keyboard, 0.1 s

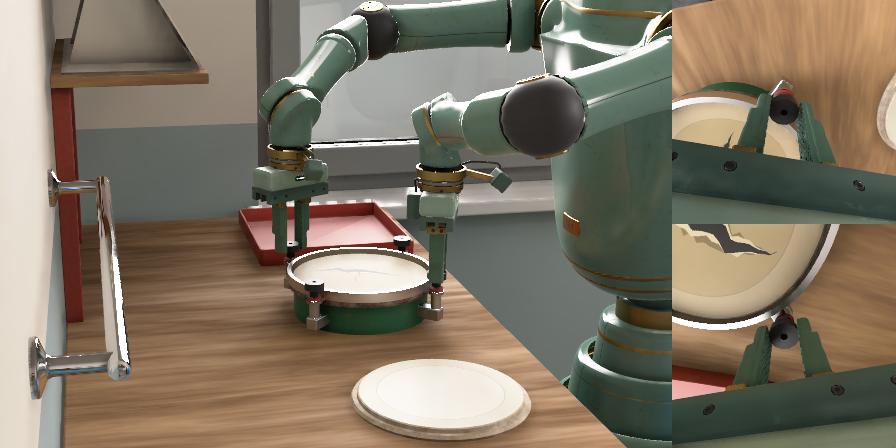R -67 497 1633, 0 100 0, -78 0 -63, 27. L 146 497 1499, -1 100 0, -17 -1 -99, 27. Base. Camera 583, 0 28 96, 100 0 0

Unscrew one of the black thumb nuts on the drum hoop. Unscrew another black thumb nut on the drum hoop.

R> q13 x6 L> q13 x6
